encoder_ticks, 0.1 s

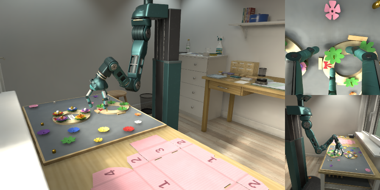R joints -35 14 120 -30 -103 -146, 418 172 38, 1 0 -100, -97 24 -1, 82, tips 0 -49 152, 42 24 153, -42 24 152. Torso joints 598. Base. Camera 660 1282 416, -40 -87 -28, -91 42 0
1648,2208,3417,1706,875,384,82,0,-49,152,42,24,153,-42,24,152,598,0,0,2048

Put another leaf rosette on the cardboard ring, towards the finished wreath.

1680,2238,3419,1720,859,348,108,0,-59,152,55,32,153,-53,31,152,598,0,0,2048
